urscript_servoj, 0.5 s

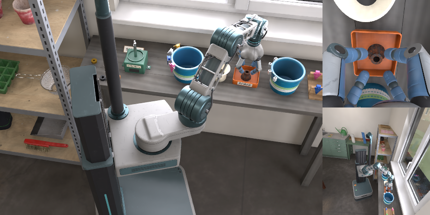R joints -6 -36 41 78 0 60 19, 575 330 76, 1 1 -100, 92 39 1, 50, tips 0 -35 157, 34 0 157, 0 35 157, -34 0 157. Torso joints 519. Base. Camera -66 -921 1494, 11 61 -79, 98 -19 -1
servoj([-0.0967, -0.6326, 0.7112, 1.3676, -0.0065, 1.0503, 0.3346])
rq_move(175)
set_thumb([0.000, -0.035, 0.157])
set_index([0.034, 0.000, 0.157])
set_middle([0.000, 0.035, 0.157])
set_ring([-0.034, 0.000, 0.157])
set_torso([0.519])
set_base([0.000, 0.000, 0.0000])

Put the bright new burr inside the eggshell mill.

servoj([-0.0816, -0.7842, 0.3029, 1.5457, 0.0949, 1.0855, 0.3594])
rq_move(172)
set_thumb([0.000, -0.035, 0.158])
set_index([0.036, 0.000, 0.158])
set_middle([0.000, 0.036, 0.157])
set_ring([-0.036, 0.000, 0.157])
set_base([0.000, 0.000, -0.0002])
